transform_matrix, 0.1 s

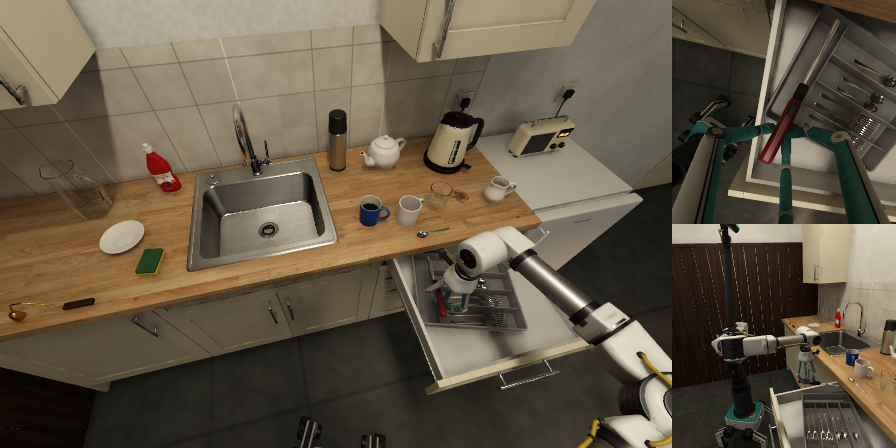R 574 -242 930, 2 0 -100, 12 -99 0, 12, tips 0 -20 199, 5 6 197, -5 7 196. Base. Head 11 52. Camera 165 7 1768, 61 13 -79, 20 -98 -1
matrix: 0.992 0.121 0.020 0.574 0.121 -0.993 -0.002 -0.242 0.020 0.005 -1.000 0.930; gripper: 0.012; thumb: 0.000 -0.020 0.199; index: 0.005 0.006 0.197; middle: -0.005 0.007 0.196
base: 0.000 0.000 0.000
head: 0.200 0.901

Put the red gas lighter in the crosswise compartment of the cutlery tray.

matrix: 0.992 0.122 0.027 0.577 0.122 -0.993 0.001 -0.242 0.027 0.002 -1.000 0.884; thumb: 0.000 0.009 0.188; index: 0.000 -0.015 0.190; middle: 0.001 -0.014 0.189
